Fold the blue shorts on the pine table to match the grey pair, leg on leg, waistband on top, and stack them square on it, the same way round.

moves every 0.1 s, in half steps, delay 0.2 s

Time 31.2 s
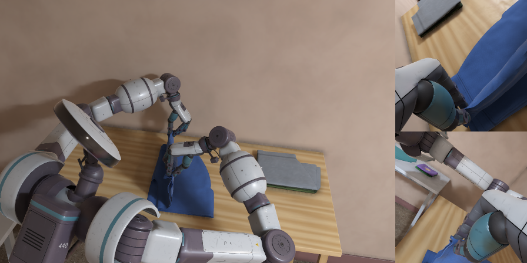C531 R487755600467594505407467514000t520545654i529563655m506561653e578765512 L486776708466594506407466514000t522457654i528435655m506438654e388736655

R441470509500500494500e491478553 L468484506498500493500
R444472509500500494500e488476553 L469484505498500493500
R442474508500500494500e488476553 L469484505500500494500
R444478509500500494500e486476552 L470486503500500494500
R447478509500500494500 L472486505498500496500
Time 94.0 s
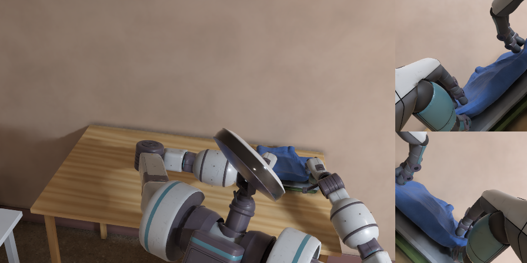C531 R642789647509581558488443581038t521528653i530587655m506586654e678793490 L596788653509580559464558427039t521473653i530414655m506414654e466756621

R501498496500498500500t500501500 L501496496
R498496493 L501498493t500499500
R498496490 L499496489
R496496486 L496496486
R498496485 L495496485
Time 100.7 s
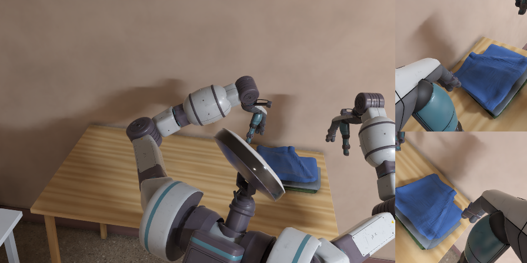C531 R661742639497599483480516597119t521486652i530628654m505630655e678737524 L577742652497599483452484414119t521514652i530374655m506370655e461731622

hold
hold
hold
hold
hold
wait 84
done
